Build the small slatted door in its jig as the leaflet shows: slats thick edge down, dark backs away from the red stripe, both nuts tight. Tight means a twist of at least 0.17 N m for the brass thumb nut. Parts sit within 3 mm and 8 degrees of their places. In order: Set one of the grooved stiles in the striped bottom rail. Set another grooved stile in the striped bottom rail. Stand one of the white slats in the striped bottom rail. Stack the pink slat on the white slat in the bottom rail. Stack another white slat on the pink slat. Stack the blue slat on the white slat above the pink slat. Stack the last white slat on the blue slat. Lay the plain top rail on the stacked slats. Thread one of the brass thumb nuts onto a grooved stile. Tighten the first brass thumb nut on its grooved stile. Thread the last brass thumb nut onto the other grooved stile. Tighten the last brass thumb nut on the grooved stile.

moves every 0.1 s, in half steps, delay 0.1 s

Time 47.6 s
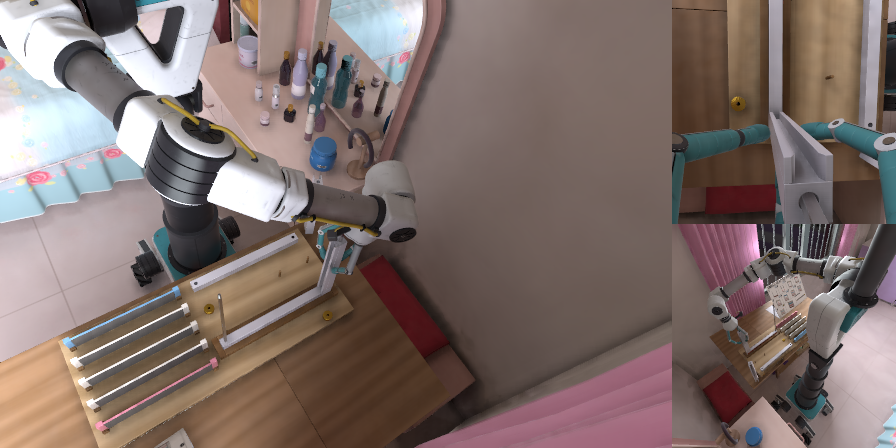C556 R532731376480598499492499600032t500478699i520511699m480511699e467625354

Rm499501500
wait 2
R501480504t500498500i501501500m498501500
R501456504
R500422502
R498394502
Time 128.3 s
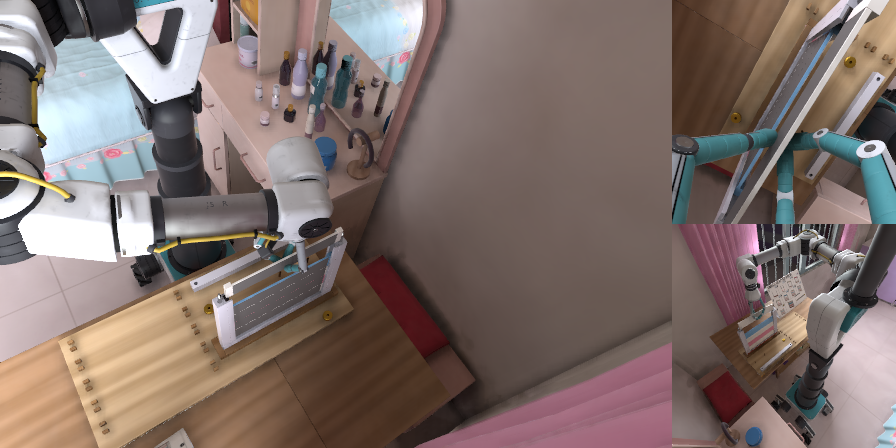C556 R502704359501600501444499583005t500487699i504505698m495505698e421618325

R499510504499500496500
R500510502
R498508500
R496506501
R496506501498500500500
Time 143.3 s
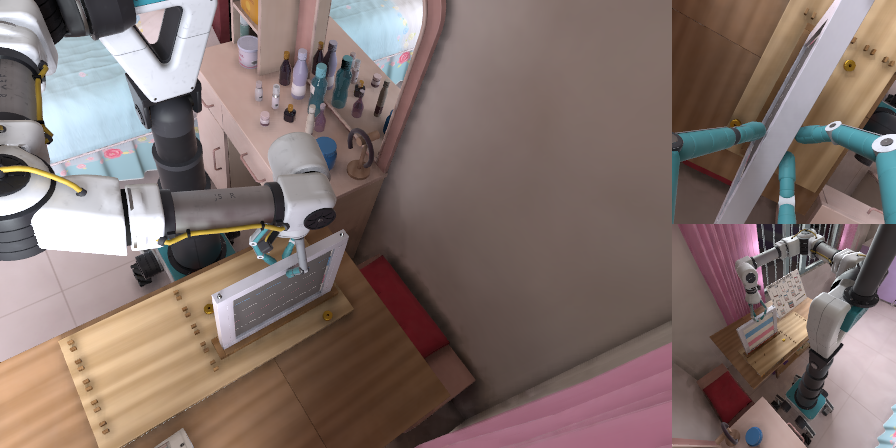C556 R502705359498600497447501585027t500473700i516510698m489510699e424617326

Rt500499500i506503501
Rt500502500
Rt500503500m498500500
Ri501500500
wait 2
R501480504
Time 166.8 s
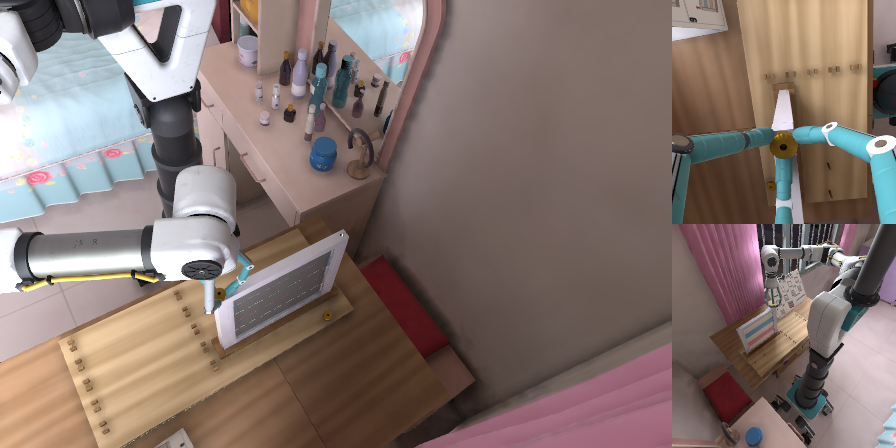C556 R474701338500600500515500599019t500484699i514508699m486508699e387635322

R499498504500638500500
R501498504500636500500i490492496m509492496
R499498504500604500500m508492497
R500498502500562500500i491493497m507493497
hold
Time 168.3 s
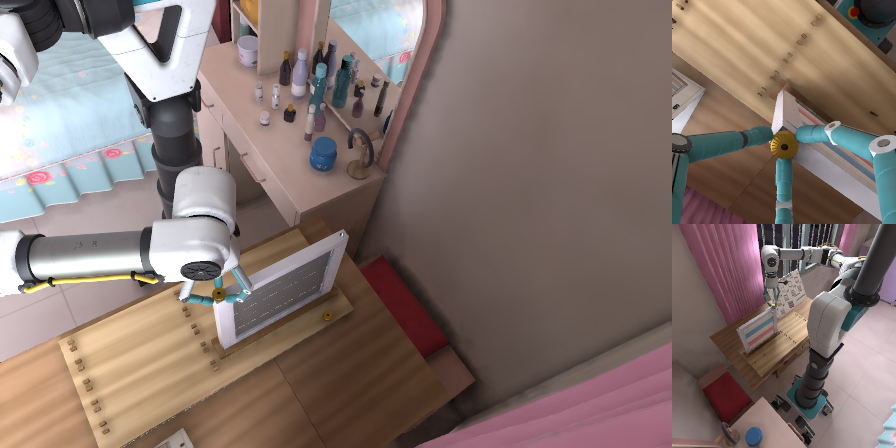C556 R474701338501600500568500573025t500481699i516510700m484509699e387637323

R499496506500350502500m498501500
R501496504500348502500
R501496504500348500500t500499500
R501498504500348500500m499500500
R501496504500348500500
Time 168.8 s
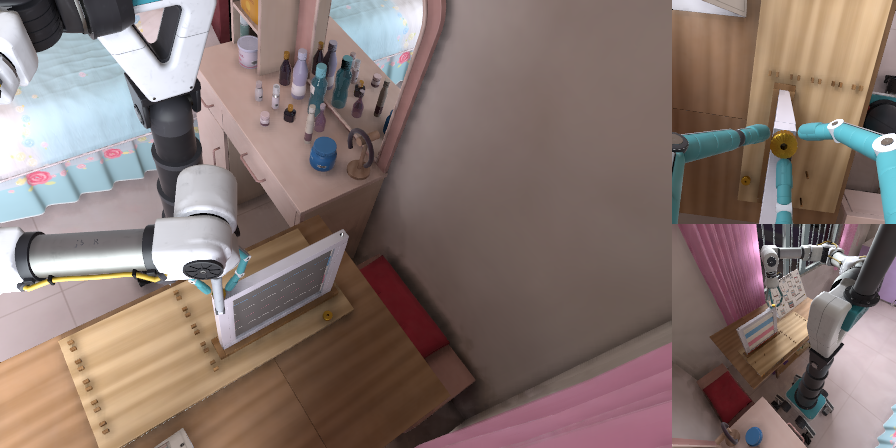C556 R474700338500600500467500595030t500478699i519511700m482511700e387635322

R501496504500348500500e496488499
R500498502500348500500
R500498502500348500500
R501498504500348500500
R501498504500348500500
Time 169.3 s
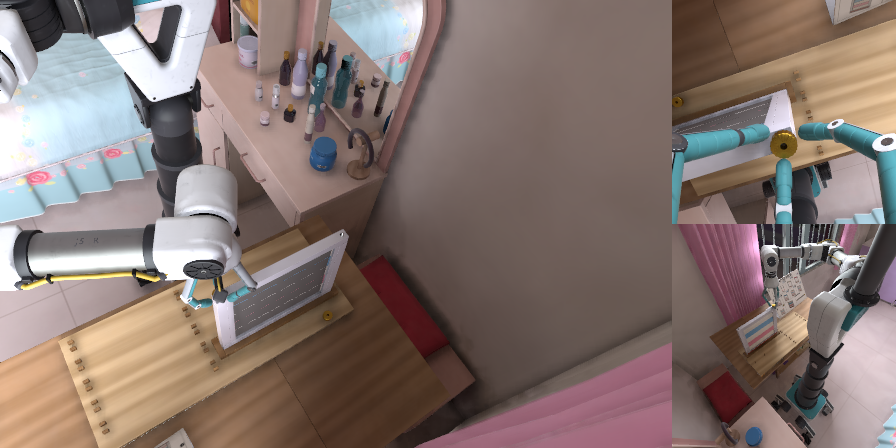C556 R474700338500600500401500515031t500478699i519511700m481511700e387633322

R501498504500348500500
R501498504500348500500e489486498
R500498502500348500500
R500498502500348500500
R500498502500348500500
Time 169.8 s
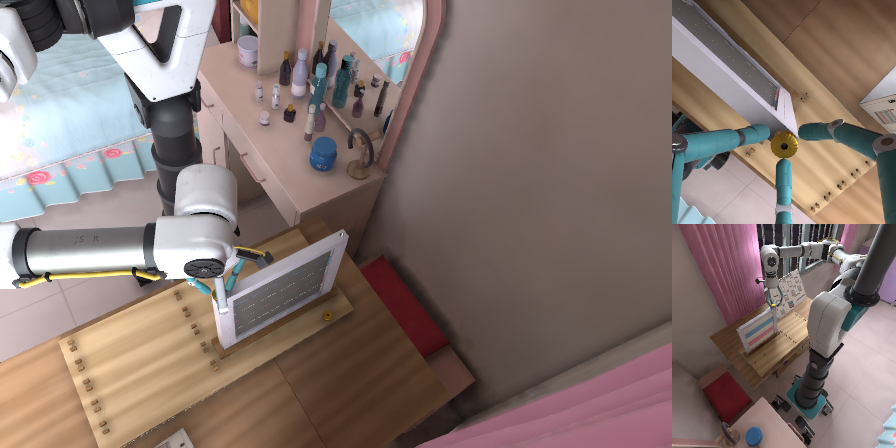C556 R474700338500600500441500419031t500478699i519511700m481511700e387630321

R501496504500348500500
R501496504500348500500
R501498504500348500500
R500498502500348500500
R500498502500348500500t500504500i495498500m504498500
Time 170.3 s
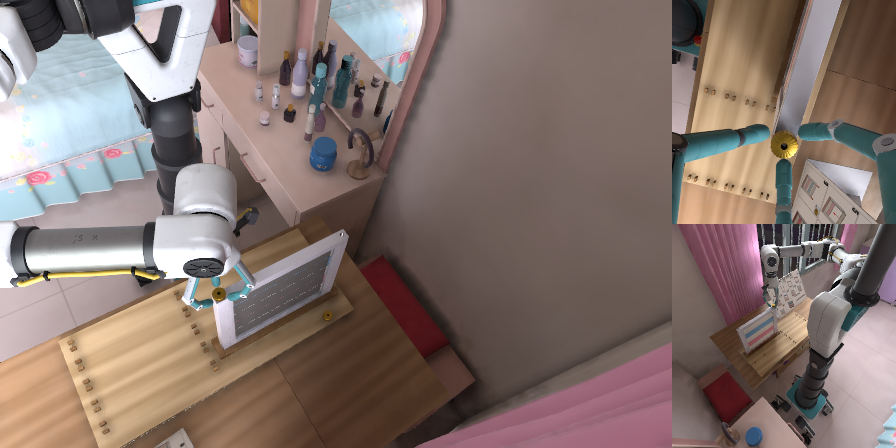C556 R474700338500600500544500410031t500478699i519511700m481511700e387629321

R501498504500348502500t500505500i495497500e496490499
R501498504500362502500t500505500i495497499m505498500
R501498504500406502500t500505500i495497499m504497500
R500498502500452500500t500501500i499499500m505497500
Rt500503499i496496498m505498498
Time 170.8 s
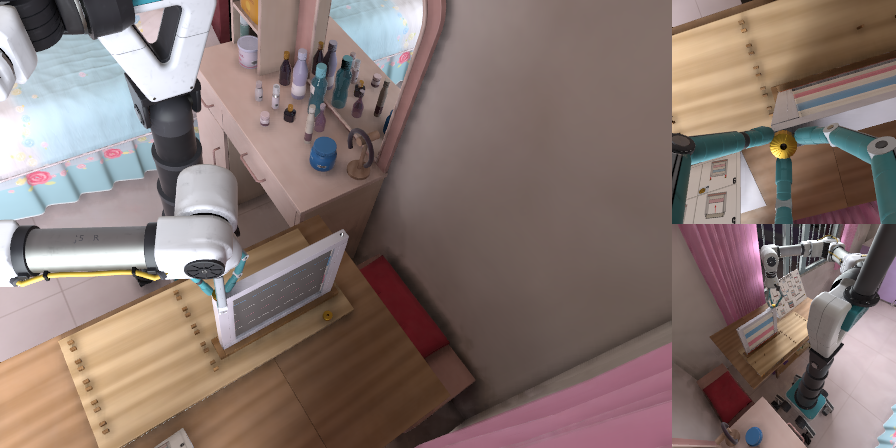C556 R474700338500600500598500481021t500483700i514510700m485508700e387628321

Rt500508497i491492496m510495496
R501498504i490491496
hold
hold
R501498504500546500500
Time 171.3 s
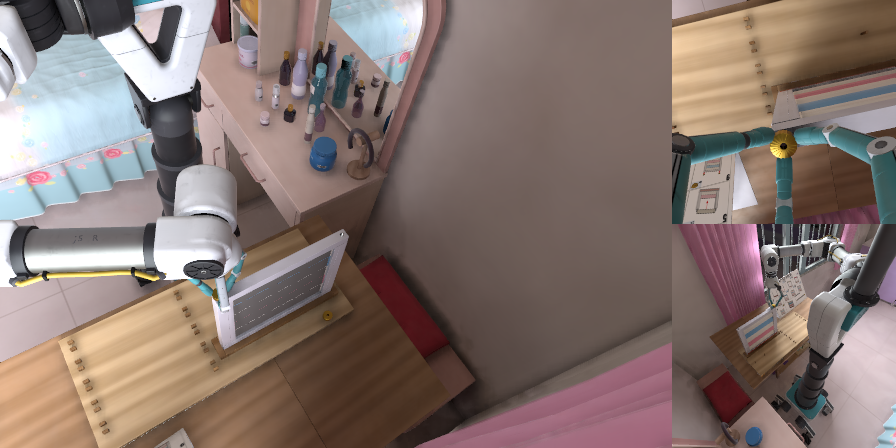C556 R474700338500600500599500484019t500484699i513509700m486508700e387628321

R501498504500590500500
R501498504500626500500
R500498502500638500500
R501498504500642500500i489494496m507493497
R501498504500644500500e496502501
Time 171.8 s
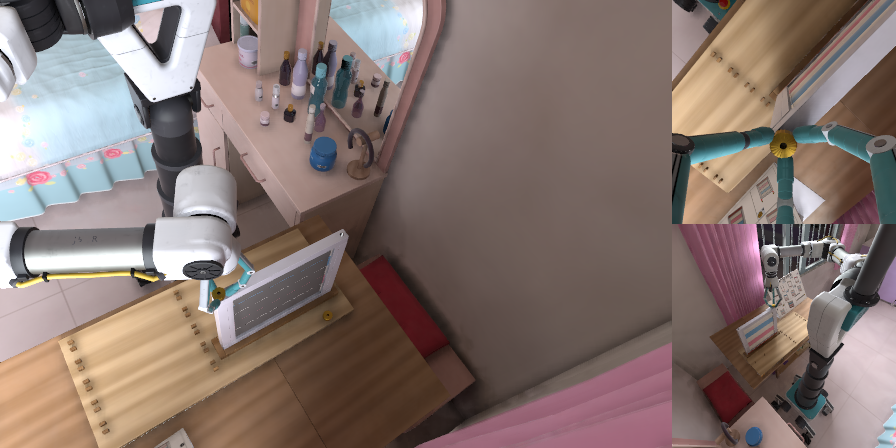C556 R474700338500600500566500425019t500484699i514508700m487509699e387629321

R501498504498644500500
R501496504498644500500t500509497
R501498504500644500500t500510497i488493496m510492496
R501498504500644500500t500511497i486492495m511491495
R501498504500644500500t500509497i488492495m510491496
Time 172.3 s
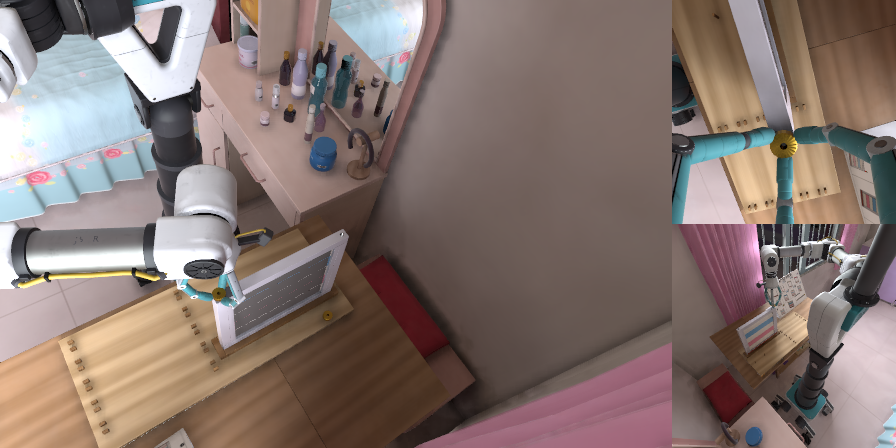C556 R474700338500600500470500405019t500484699i513509700m487508699e387630321

R501498504500644500500t500510497i487491495m511491495
R501498504500644500500t500511496i486491494m511490495
R501498504498644500500e496502501
R501498504498644500500
R503496504498644500500i486491495
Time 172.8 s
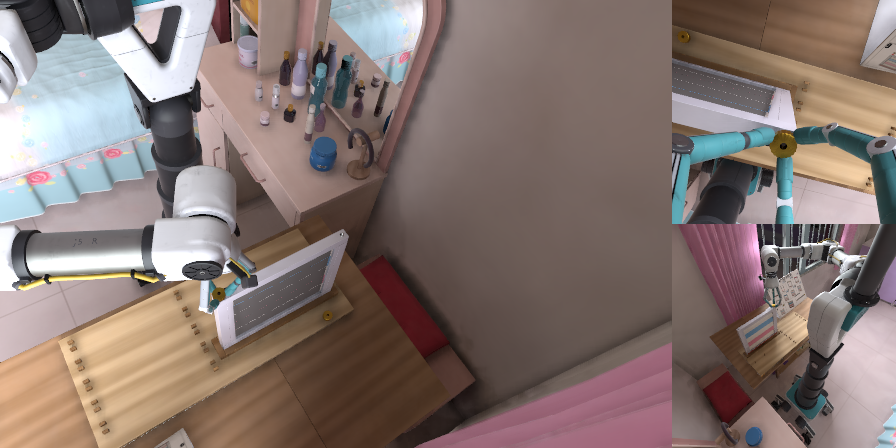C556 R474700338500600500403500477018t500484699i513508699m487508699e387632322

R503498504500644500500
R501498504500644500500
R501498504500644500500
R501498504500644500500
R500498502500644500500
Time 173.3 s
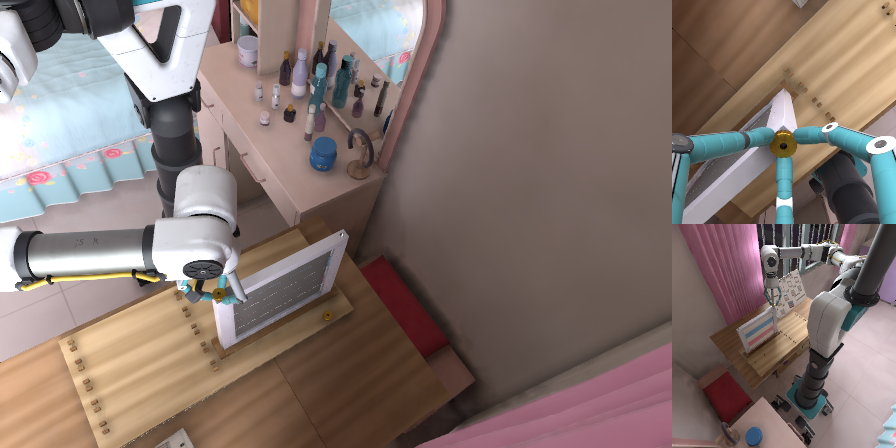C556 R474701338500600500430500572018t500484699i513508699m487508699e387633322

R500498502500644500500
R500498502498644500500e494506501
R501498504498644500500
R501498504500644500500
R500498502500644500500
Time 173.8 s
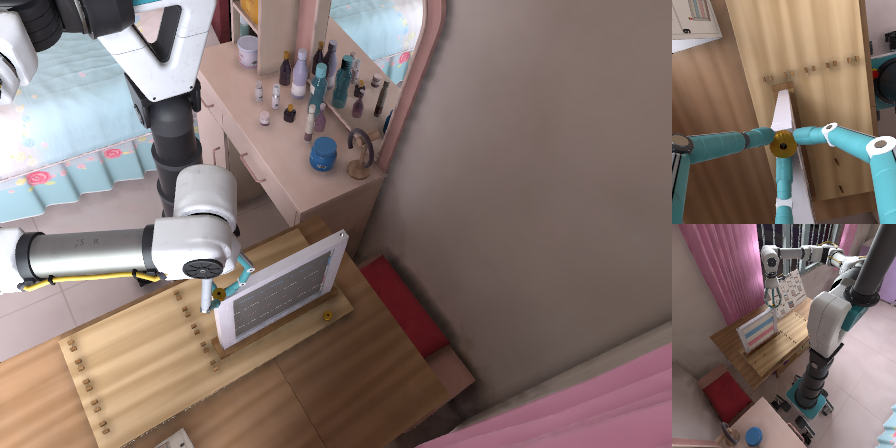C556 R474701338500600500526500597018t500484699i513508699m487508699e387635322

R500498502500644500500
R500498502500636500500
R501498504500598500500
R500498502500554500500
Rt500507499i491493497m506492497
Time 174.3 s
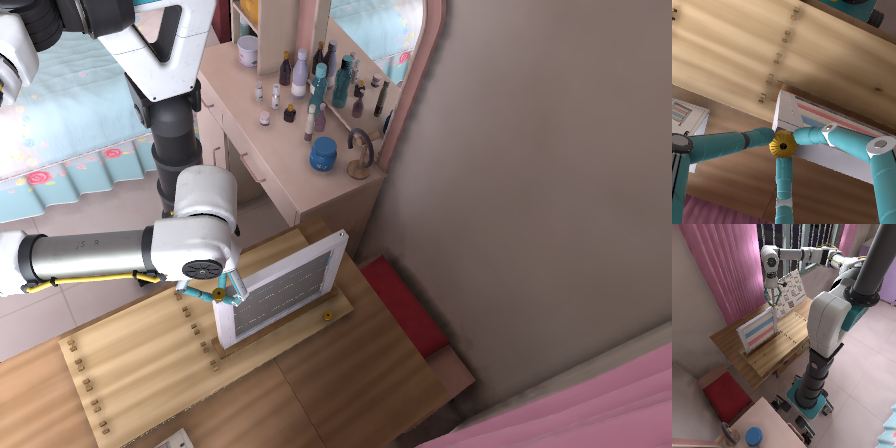C556 R474701338500600500592500540018t500484699i513508699m487508699e387638323

hold
Rt500508498
hold
R499498504500494500500t500504499i495497499m503496499
R499498504500484500500t500499500i500499500m501500500
R499498504500454500500i501500500m499500500e496490499
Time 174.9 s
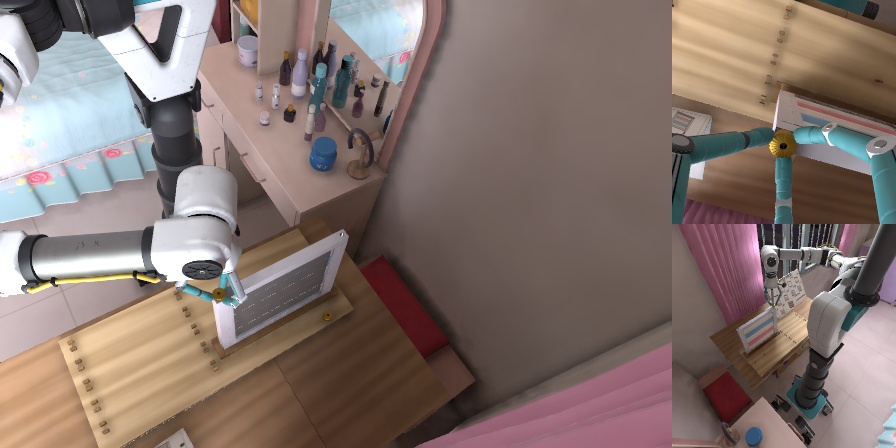C556 R474701338500600500593500536019t500484699i514508700m486508699e387638323

R500498502500412500500t500498500i501500500m499501500
R500496502500376500500t500498500i502500500m498501500
R500496502500358500500t500497500i502501500m498501500
R501496504500350500500t500497500i504502500m497502500
R501496504498348500500
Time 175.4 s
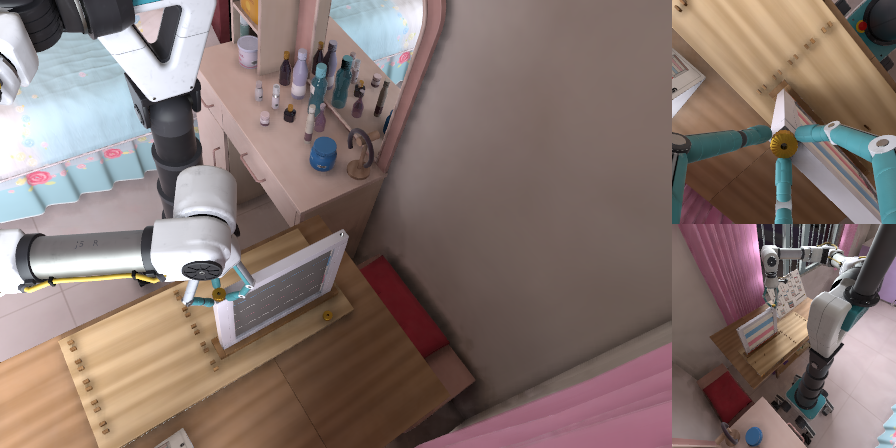C556 R474700338500600500555500583026t500480700i516510700m483509700e387636322

R501496504498348500500
R501498504500348500500i500500499
R501498504500348500500e491482498
R500498502500348500500
R500496502500348500500
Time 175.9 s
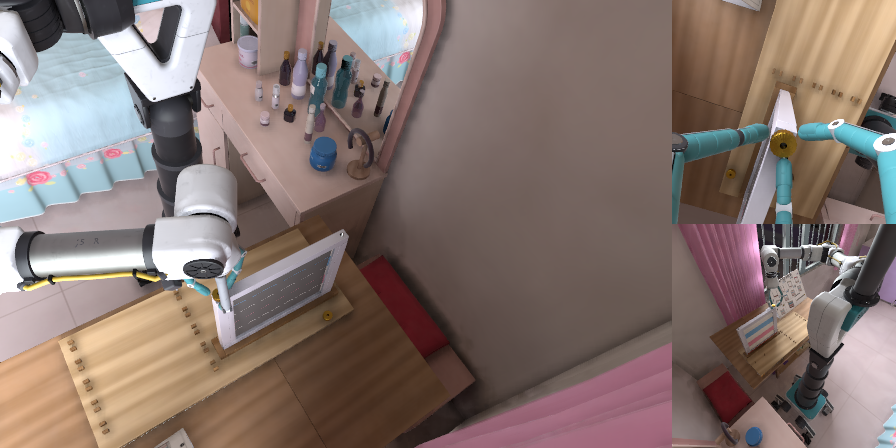C556 R474700338500600500452500588031t500478700i519511699m481511700e387634322

R499498504500348500500
R501498504500348500500
R501498504500348500500
R501498504500348500500
R501498504500348500500
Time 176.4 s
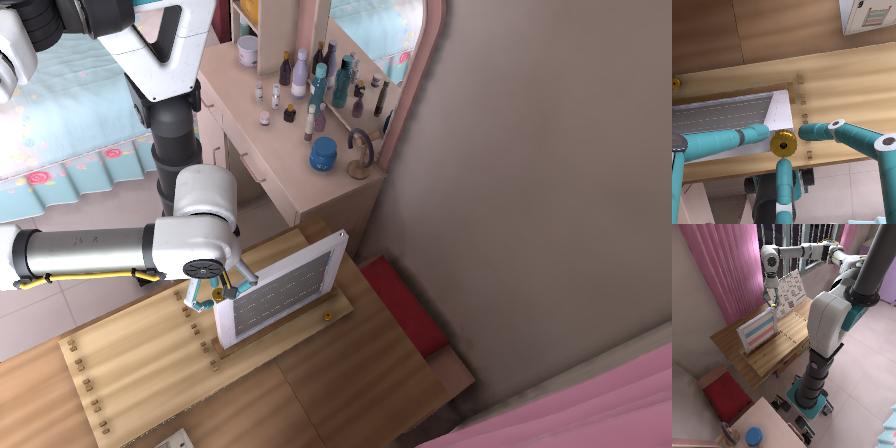C556 R474700338500600500400500498031t500478700i519511699m481511700e387632322

R500498502500348500500
R500498502500348500500
R500498502500348500500
R500498502500348500500e494488499
R501498504500348500500
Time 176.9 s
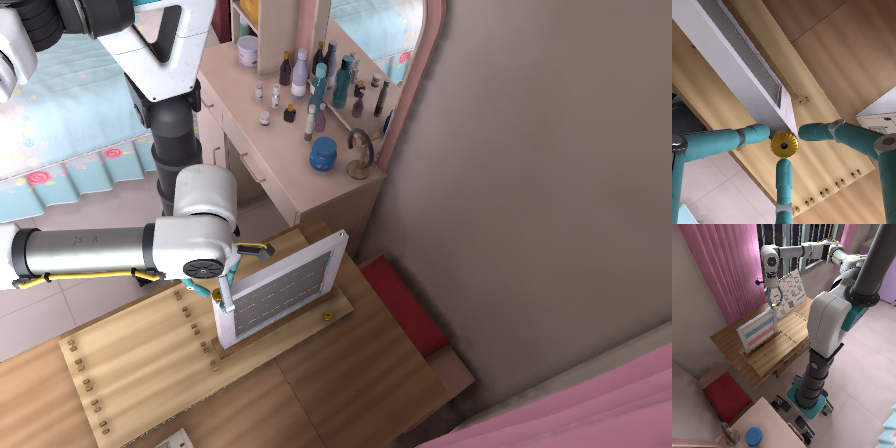C556 R474700338500600500456500410031t500478700i519511699m481511700e387631322

R501496504500348500500
R501496504500348500500
R501498504500348500500
R501498504500348500500t500505500i496498500m505497500
R501498504500348502500
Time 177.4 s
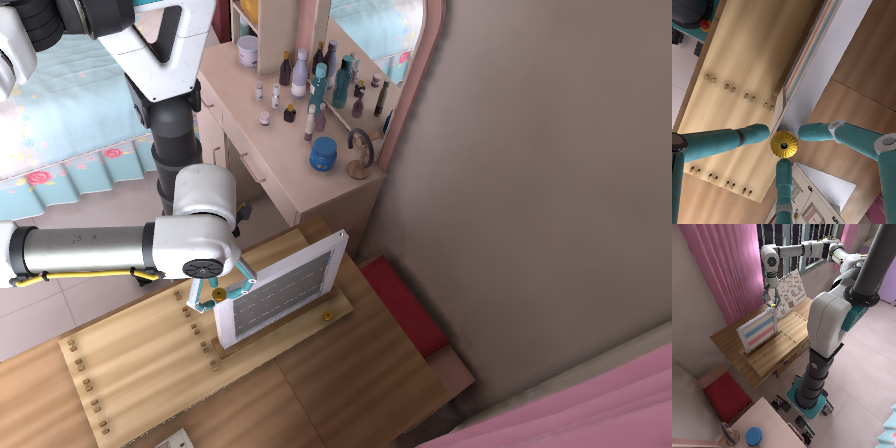C556 R474700338500600500559500419031t500478700i519511699m481511700e387629321

R500498502500374502500t500505500i496498500m505497500
R500498502500420500500t500505500i496498500m501500499
Rt500502499i498498499m503498498
Rt500505498i494495498m510495497
R501498504t500508497i489493496m517492495
